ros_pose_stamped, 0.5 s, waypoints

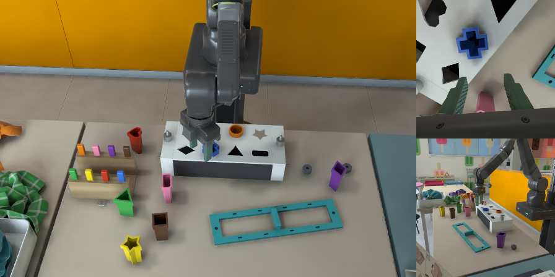R 545 -20 132, 0 0 -100, 69 72 0, 51. Base. Camera 1396 104 1125, -67 -8 -74, -11 99 0
pose: {position: {x: 0.5451, y: -0.0195, z: 0.1320}, orientation: {x: 0.374, y: 0.927, z: -0.002, w: 0.001}}
gripper: {position: 0.0506}
base: {forward: 0.0000, left: 0.0000, turn_left: 0.000}

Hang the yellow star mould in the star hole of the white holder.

pose: {position: {x: 0.7216, y: -0.1109, z: 0.1275}, orientation: {x: 0.416, y: 0.909, z: -0.003, w: 0.001}}
gripper: {position: 0.0616}
base: {forward: -0.0002, left: 0.0001, turn_left: 0.000}
